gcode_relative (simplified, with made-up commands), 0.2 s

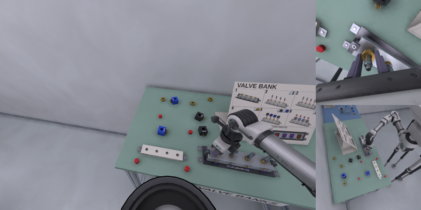R 539 -200 63, 0 0 -100, 73 -69 0, 31. Base. Camera 249 16 614, 68 13 -72, 19 -98 0

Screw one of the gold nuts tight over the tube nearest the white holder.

G91 G1 X-0.2 Y0.9 Z0.0 A0.0 B0.0 C-0.1 S46.3
